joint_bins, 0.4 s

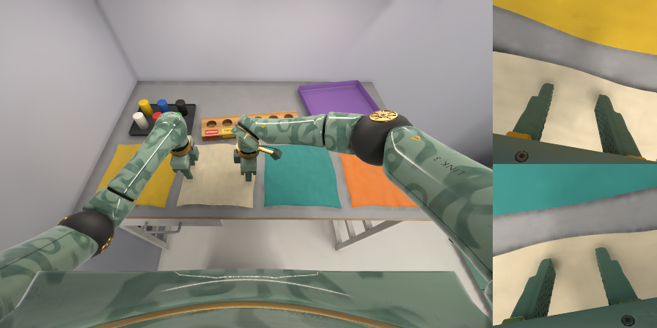R joints 73 3 -106 64 -125 78 -45, 468 -7 820, 0 -1 -100, -100 0 0, 44. L joints 32 16 -31 83 69 -122 -21, 474 195 825, 1 0 -100, 100 -1 1, 45. Torso joints 394. Base. Head 0 57. Camera 117 0 1417, 54 0 -84, 0 -100 0

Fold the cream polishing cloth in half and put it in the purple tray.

124 125 128 120 129 124 125 102 128 127 126 121 122 138 121 104 128 128 128 128 128 128
